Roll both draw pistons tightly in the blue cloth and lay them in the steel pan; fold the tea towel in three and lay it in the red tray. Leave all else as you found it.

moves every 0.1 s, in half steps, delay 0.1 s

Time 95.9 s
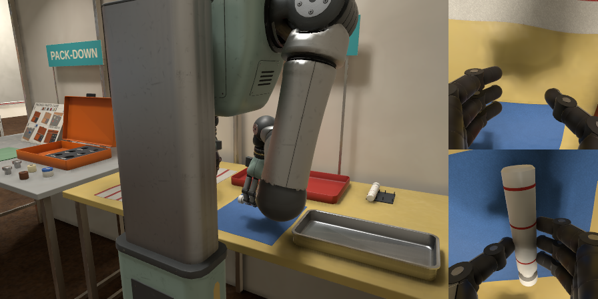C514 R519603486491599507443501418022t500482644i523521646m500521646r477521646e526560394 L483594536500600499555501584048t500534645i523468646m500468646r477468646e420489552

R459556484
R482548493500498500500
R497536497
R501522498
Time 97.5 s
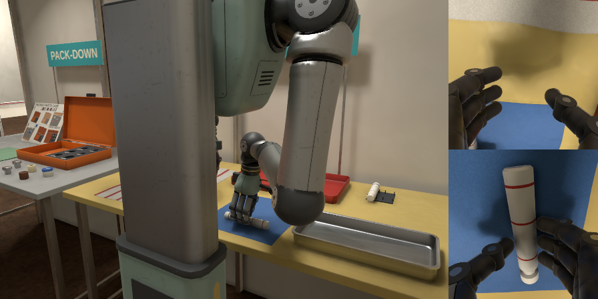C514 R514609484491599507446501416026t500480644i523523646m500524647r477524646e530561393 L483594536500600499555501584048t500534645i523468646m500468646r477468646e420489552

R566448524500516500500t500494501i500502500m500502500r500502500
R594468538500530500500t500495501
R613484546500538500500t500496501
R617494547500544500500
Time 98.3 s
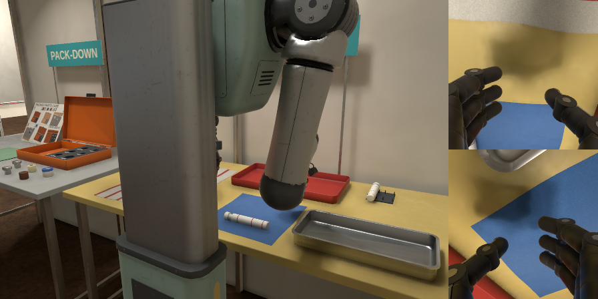C514 R555601501494599510412499452034t500474645i523525646m500526647r477526646e528561411 L483594536500600499555501584048t500534645i523468646m500468646r477468646e420489552

R619496545501548498500
R620498547501546498500
R616498546501546498500
R619496545501546498500
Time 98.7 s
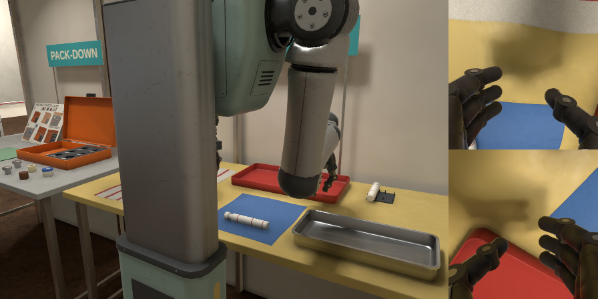C514 R580601512498599512401499485034t500474645i523525646m500526647r477526646e540560424 L483594536500600499555501584048t500534645i523468646m500468646r477468646e420489552

R619496545501546498500
R617496544501546498500
R619496545501546498500
R620496547501546498500
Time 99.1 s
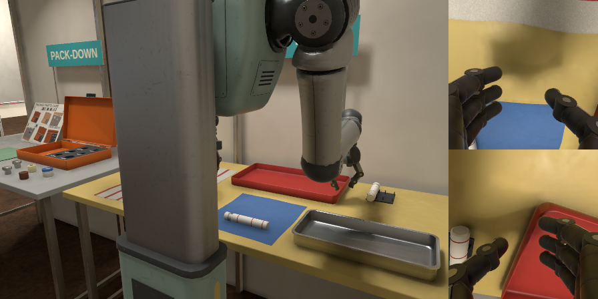C514 R606601523502599512402500520034t500474645i523525646m500526647r477526646e557556437 L483594536500600499555501584048t500534645i523468646m500468646r477468646e420489552

R616498546501544498500
R612498545503542497500
R594500535503530497500
R564502523501516498500
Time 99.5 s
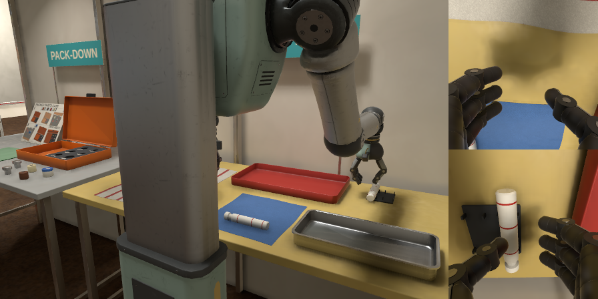C514 R632601534506599510414500551034t500474645i523525646m500526647r477526646e577540453 L483594536500600499555501584048t500534645i523468646m500468646r477468646e420489552

R533502510
hold
hold
hold
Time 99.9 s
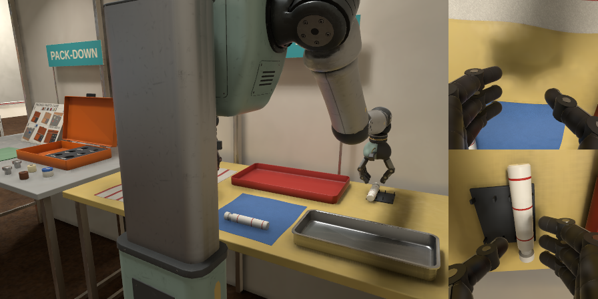C514 R637602536507599511415500553034t500474645i523525646m500526647r477526646e580537455 L483594536500600499555501584048t500534645i523468646m500468646r477468646e420489552

hold
hold
R500500500
R500500500
hold
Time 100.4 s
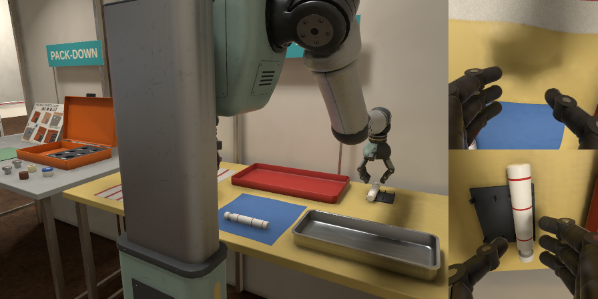C514 R637602536507599510415500553034t500474645i523525646m500526647r477526646e580537456 L483594536500600499555501584048t500534645i523468646m500468646r477468646e420489552

hold
R488498477
R476498457500502500500
R467498446
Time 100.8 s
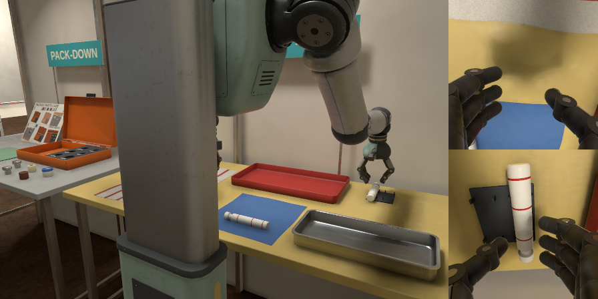C514 R636602535507599511415500553034t500474645i523525646m500526647r477526646e579538454 L483594536500600499555501584048t500534645i523468646m500468646r477468646e420489552

R470496451
R482498469
R493500489
R498500499
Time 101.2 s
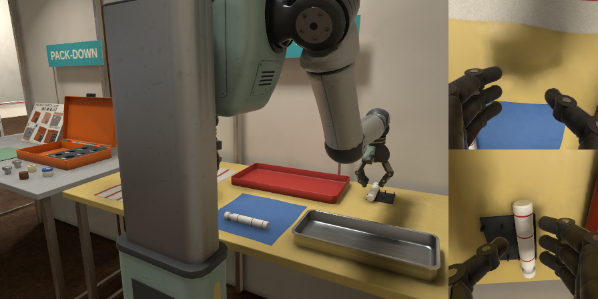C514 R630601525507599511416500554034t500474645i523525646m500526647r477526646e573547446 L483594536500600499555500584048t500534645i523468646m500468646r477468646e420489552

hold
R503498503
R524498533
R545498564e548426577
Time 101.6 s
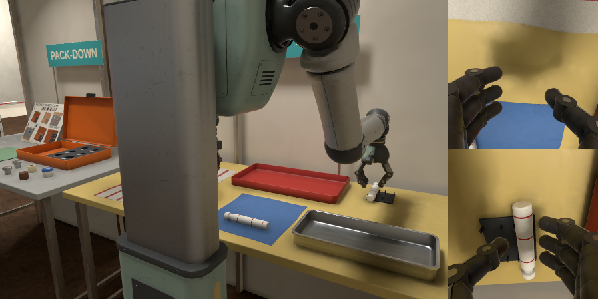C514 R631602527507599510416500554034t500474645i523525646m500526647r477526646e575544449 L483594536500600499555501584048t500534645i523468646m500468646r477468646e420489552

R539498554
R515498523500500500500
hold
hold
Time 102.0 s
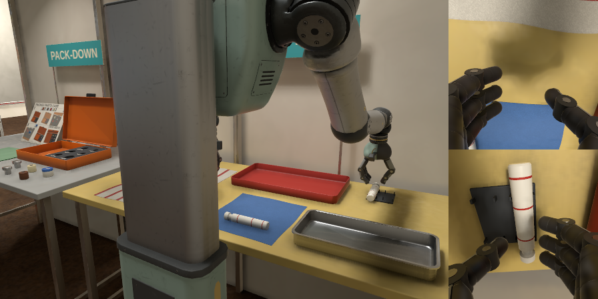C514 R637602536506599510415500553034t500474645i523525646m500526647r477526646e580536457 L483595536500600499555501584048t500534645i523468646m500468646r477468646e420489552

hold
hold
R487500478
R474500460
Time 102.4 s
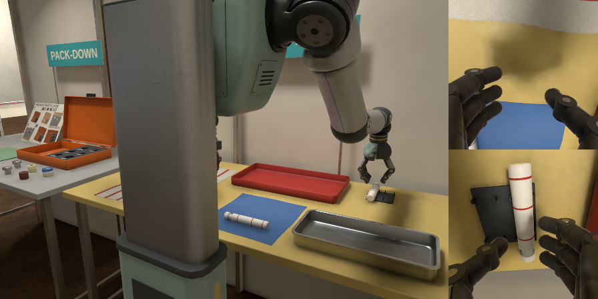C514 R637602536507599510416500553034t500474645i523525646m500526647r477526646e579538455 L483594536500600499555501584048t500534645i523468646m500468646r477468646e420489552

R466500448
R469496450
R479498466
hold
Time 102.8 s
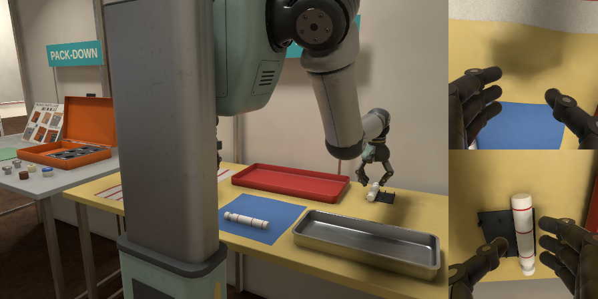C514 R631602527507599511416500554034t500474645i523525646m500526647r477526646e574546447 L483594536500600499555501584048t500534645i523468646m500468646r477468646e420489552

hold
R501500498
R500500497
R501510496
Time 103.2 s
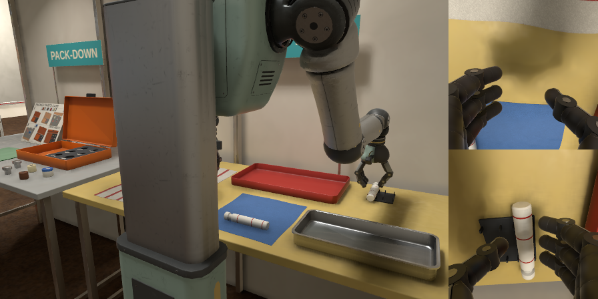C514 R630602526507599510416500554034t500474645i523525646m500526647r477526646e573547446 L483594536500600499555501584048t500534645i523468646m500468646r477468646e420489552

R500524497
R500534497
R500536497
R500534497
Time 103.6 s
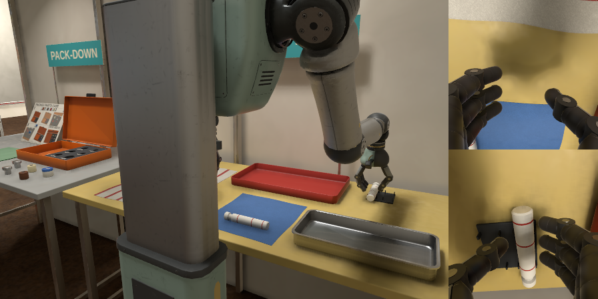C514 R630607525507599510416500554034t500474645i523525646m500526647r477526646e573547446 L483594536500600499555501584048t500534645i523468646m500468646r477468646e420489552

R500528497
R500514497
hold
hold
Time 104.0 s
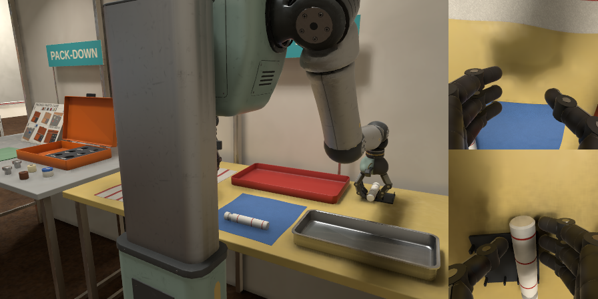C514 R630613525507599510416500554034t500474645i523525646m500526647r477526646e573547446 L483594536500600499555501584048t500534645i523468646m500468646r477468646e420489552

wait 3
Rt500503500i500497500m500496500r500497500
R498500499t500505500i500496500m500495500r500495500
Ri500496500m500495500
R500500497t500505500i500496500m500495500r500495500
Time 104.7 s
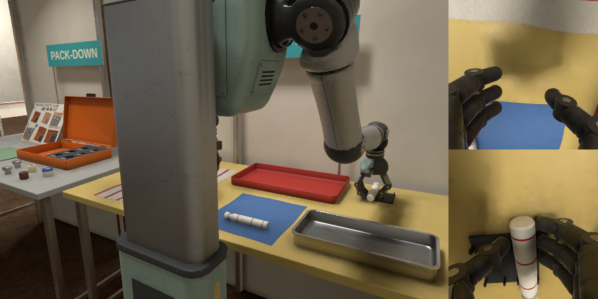C514 R630613525507599510416500554027t500477645i523522646m500521647r477522646e573547446 L483594536500600499555501584048t500534645i523468646m500468646r477468646e420489552

Rt500505500i500496500m500495500r500495500
Rt500500501i500496500m500499500r500499500
Rt500499500i500499501r500501500
Rt500507498i500499500m500496499r500497499
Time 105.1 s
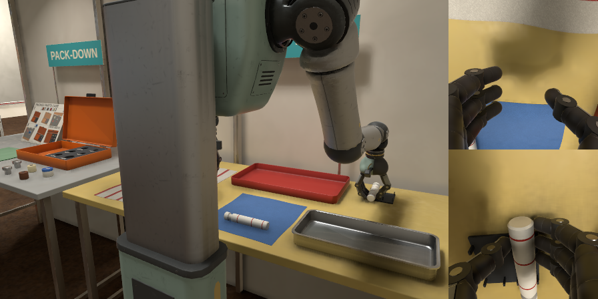C514 R630613525507599510416500554025t500478646i523519647m500520647r477520647e573547446 L483594536500600499555501584048t500534645i523468646m500468646r477468646e420489552

R501498498t500513495i500496498m500493498r500494498
R501488498t500517493i500493497m500491497r500491497
R497472497t500515494
R482452493i500493498m500490497
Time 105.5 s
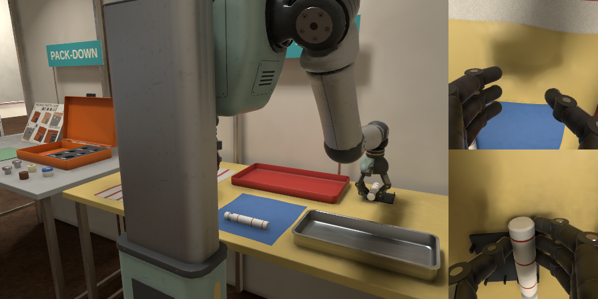C514 R630611525507599510416500554021t500480644i523519646m500519647r477519646e573547446 L483594536500600499555501584048t500534645i523468646m500468646r477468646e420489552

R462438489500496500500
R435446481500484500500r500492498
R410460473500470500500
R392480469499458502500
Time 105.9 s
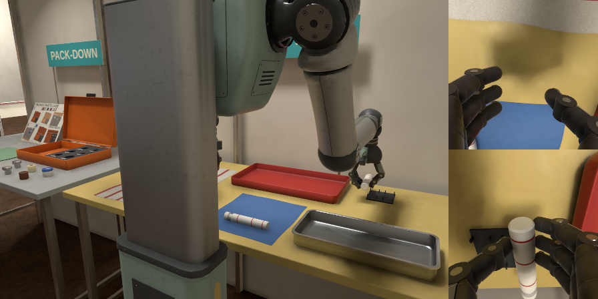C514 R620600523506599511411500546021t500480644i523519646m500519647r477519646e568551442 L483594536500600499555501584048t500534645i523468646m500468646r477468646e420489552

R388494468499450502500
R387500467499448502500
R384500467500446500500
R385500468502446501500
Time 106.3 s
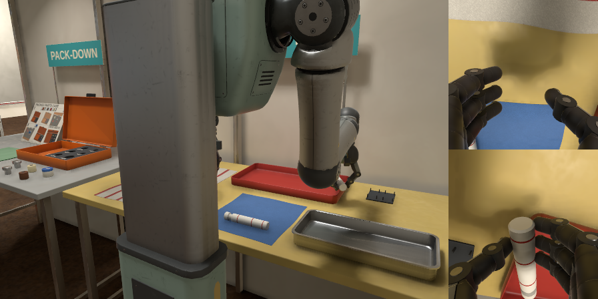C514 R592599515501599512400501506021t500480644i523519646m500519647r477519646e550559430 L483594536500600499555501584048t500534645i523468646m500468646r477468646e420489552

R387500467499448502500e440512460
R384500467499448502500e444510458
R387500467499448502500
R384500467500446503500e451504459
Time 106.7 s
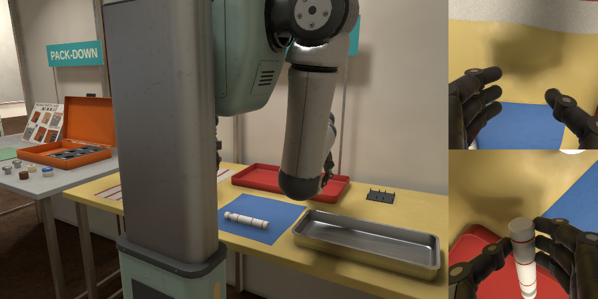C514 R567599508496599511405500468021t500480644i523519646m500519647r477519647e537561420 L483594536500600499555501584048t500534645i523468646m500468646r477468646e420489552

R387498467502446501500e461502456
R389500467500448500500
R387500467499448502500
R388502468499450502500
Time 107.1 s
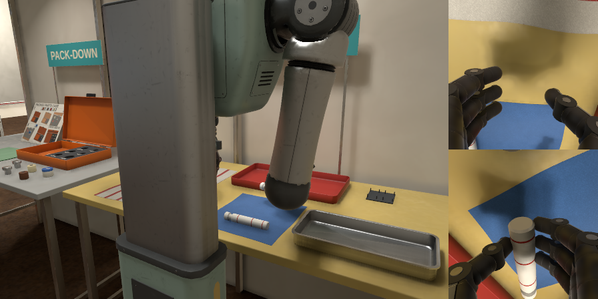C514 R543599501492599509425500433021t500480644i523519646m500519647r477519647e529561410 L483594536500600499555501584048t500534645i523468646m500468646r477468646e420489552

R390508470500454503500
R408532472500466503500
R429552479500482503500
R459554486500494500500
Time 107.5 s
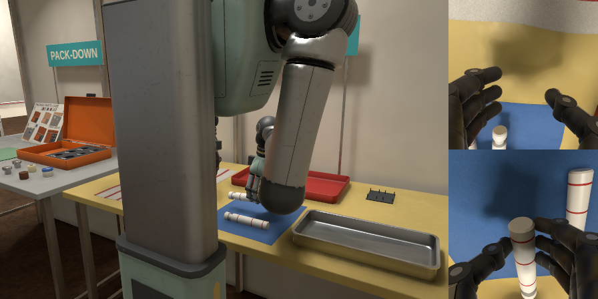C514 R522605496490599506445500417021t500480644i523519646m500519647r477519647e528561404 L483594536500600499555501584048t500534645i523468646m500468646r477468646e420489552

R484546491502498501500
R498534496
R500522497
R500510497
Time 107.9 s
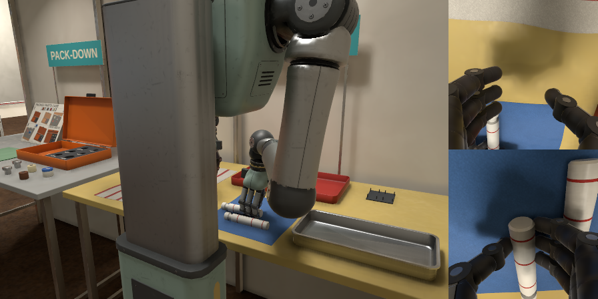C514 R520613495489599507446500416021t500480644i523519646m500519647r477519646e531562402 L483594536500600499555501584048t500534645i523468646m500468646r477468646e420489552

hold
hold
hold
Rt500510496i500494498m500492497r500495498 L505502488
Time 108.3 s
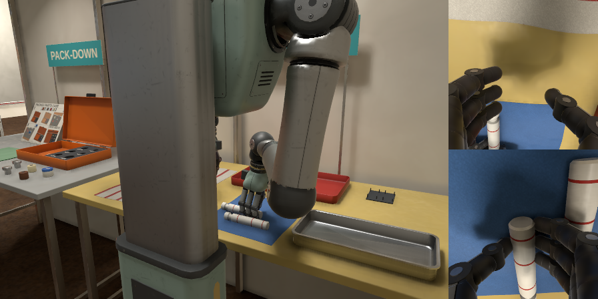C514 R520614495489599507445500416021t500480644i523519646m500519647r477519646e531562402 L483594536500600499555501584048t500534645i523468646m500468646r477468646e420489552

R501498498t500504499i500498499m500497499r500498499 L508506478
Rt500499500i500501500m500501500r500500501 L514510468
R501496498r500501500 L519512459503498500500
R501490498i500501500m500501500r500501500 L520514454
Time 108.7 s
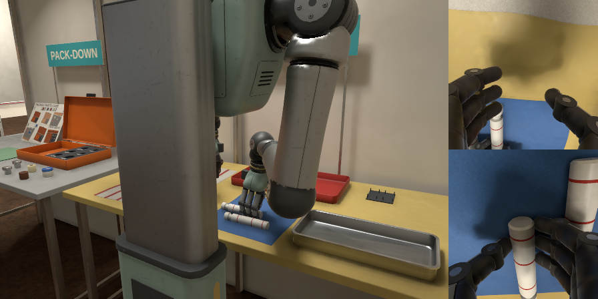C514 R520613495489599507445500416025t500478645i523521647m500521647r477520647e531562402 L486597530500600500554500584048t500534645i523468646m500468646r477468646e425492553

R501482496t500499500i500501500m500501500r500501500 L520516454
R503468490t500497500i500503500m500503500r500503500 L519516456
R510456479498500499500t500493500i500506500m500507500r500506500 L517514455
R528458461497500497500t500490500i500509500m500509499r500510500 L517514455
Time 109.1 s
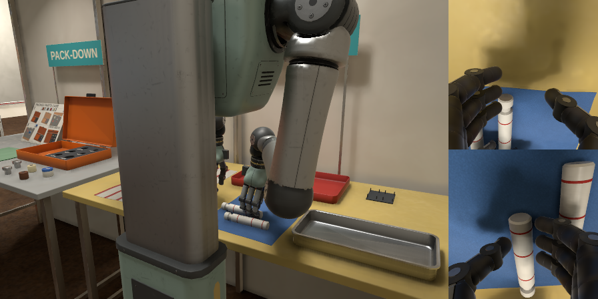C514 R521609494489599507445500416028t500477645i523522647m500523647r477522646e530561402 L489600522500600500554500584048t500534645i523468646m500468646r477468646e431496553

R551472443497500495500t500491500i500508500m500508499r500509500 L519514453
R570488439495500490500 L522514453
R578500445492500488500i500503500m500503500e524500468 L520514454
R567504457492500488500t500498500e527500478 L516512466
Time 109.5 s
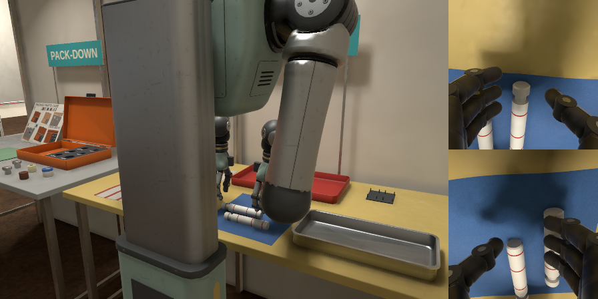C514 R535604482496600503445500416046t500467645i523531647m500531646r477532646e529560392 L494604511500600500554500584048t500534645i523468646m500468646r477468646e442502552

R549502470494500492500e517500486 L509508477
R524500484497500495500e510500495 L503504487
Re506500500 L501500493
hold
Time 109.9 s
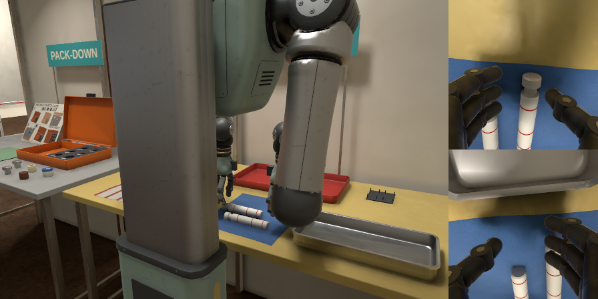C514 R542604478500600500445500416048t500467645i523532647m500532646r477532646e531560390 L495605508500600500554500584048t500534645i523468646m500468646r477468646e445504552

hold
B499500500
B490500500
R500500497 B475500500
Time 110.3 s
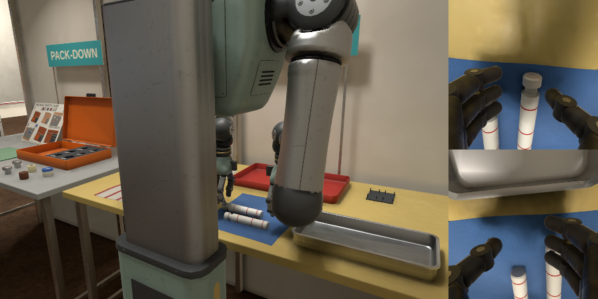C514 R542604478500600500445500416048t500467645i523532647m500532646r477532646e531560390 L495605508500600500554500584048t500534645i523468646m500468646r477468646e445504552

B461500500
B455500500
B456500500
L502500501 B467500500
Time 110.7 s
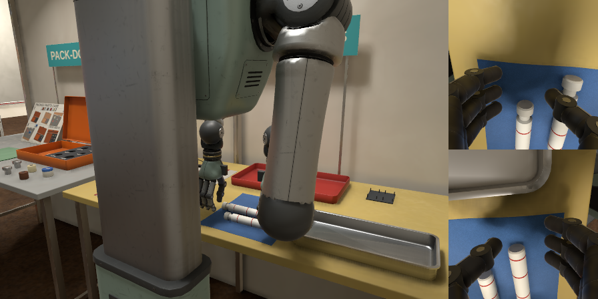C514 R531604461500600500445500416048t500467645i523532647m500532646r477532646e521560374 L484605491500600501554499584048t500534645i523468646m500468646r477468646e435504536

L506502508500500500500 B485500500
hold
hold
L505502504
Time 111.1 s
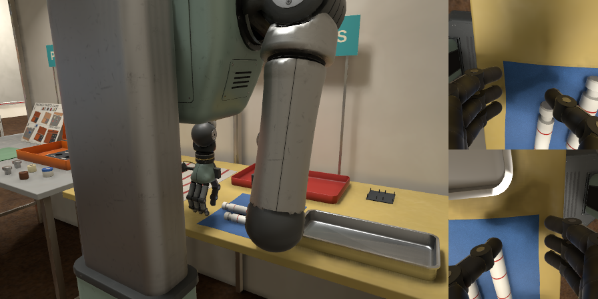C514 R530605459500600500445500416048t500467645i523532647m500532646r477532646e519560371 L483605490500600501554500584048t500534645i523468646m500468646r477468646e432504532

hold
hold
hold
hold
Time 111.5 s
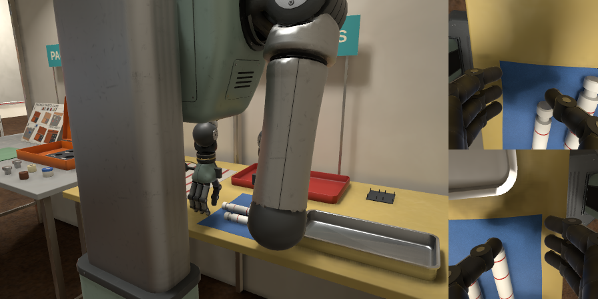C514 R529604458500600500445500416048t500467645i523532647m500532646r477532646e519560371 L483605489500600501554499584048t500534645i523468646m500468646r477468646e432504533

hold
hold
L512498505t500499500i500501500m500501500r500501500
L527496512t500496500i500505500m500505500r500505500
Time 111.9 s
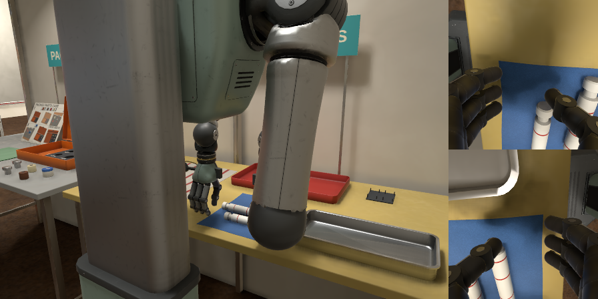C514 R529605459500600500445500416048t500467645i523532647m500532646r477532646e519560371 L484605490500600501554499584048t500534645i523468646m500468646r477468646e433504533

L544496519500502500500
L556496527t500500501i500500501m500500501r500500501
L562494532500502500500t500495500i500502500m500502500r500502500
L562494532t500499500i500501500m500501500r500501500
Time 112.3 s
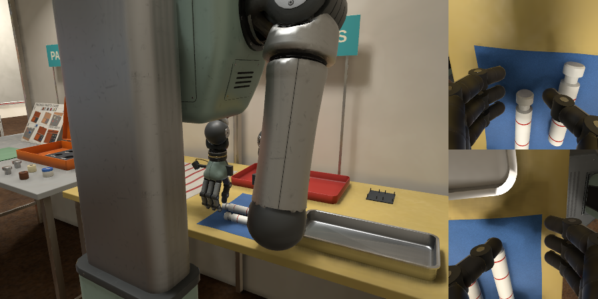C514 R529605459500600500445500416048t500467645i523532647m500532646r477532646e519560371 L495605496500600500555500583042t500531645i523471647m500471647r477471647e440503533

L562494529500502500500t500497499i500502499m500502499r500502499
L559496529t500499500i500501500m500501500r500501500
L547496524
L534496516
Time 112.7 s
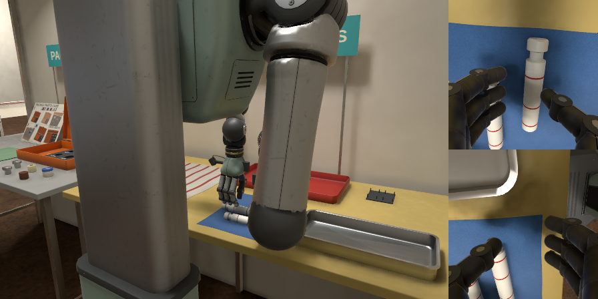C514 R529605459500600500445500416048t500467645i523532647m500532646r477532646e519560371 L506604502500600500556500583038t500529645i523473646m500473646r477473646e447502532

L518498507501502498500
L504498501
hold
hold
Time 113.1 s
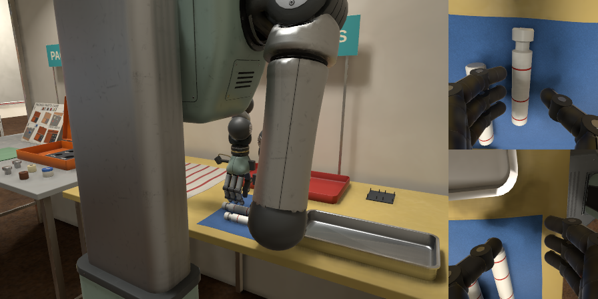C514 R529605459500600500445500416048t500467645i523532647m500532646r477532646e519560371 L510604503500600501557499582038t500529645i523473647m500473647r477473647e450501531

L501510496500496500500
L501522493499494502500
L501530493
L501532496
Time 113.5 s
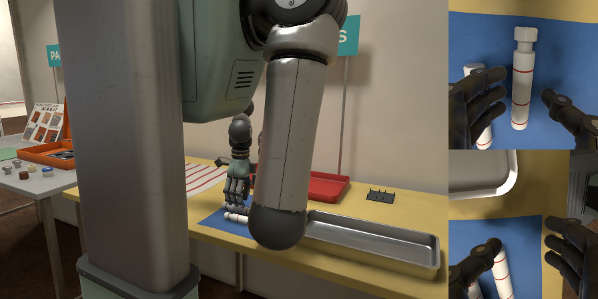C514 R529605459500600500445500416048t500467645i523532647m500532646r477532646e519560371 L510608503499600500554500584038t500529645i523473647m500473647r477473647e451504530

L500530497
L498524499
L498514499
hold
